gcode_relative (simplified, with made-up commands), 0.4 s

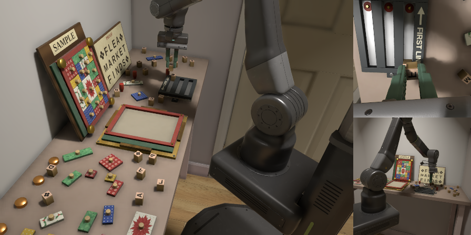R 540 -26 88, -1 0 -100, 72 69 0, 16. Camera -216 677 575, 57 -58 -58, -67 -74 7

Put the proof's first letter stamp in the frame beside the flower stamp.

G91 G1 X-7.0 Y-1.1 Z-16.5 A0.0 B0.0 C-5.4 S0.3
